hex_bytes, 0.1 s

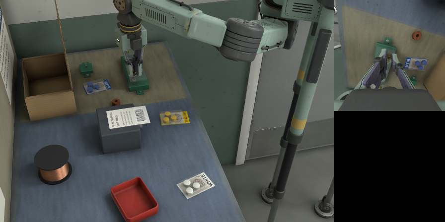R -108 816 1147, 1 100 0, -89 0 -46, 11. Base. Camera 895, 0 66 76, 100 0 0

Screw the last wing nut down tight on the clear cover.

7FF80281A800800800F01800800800
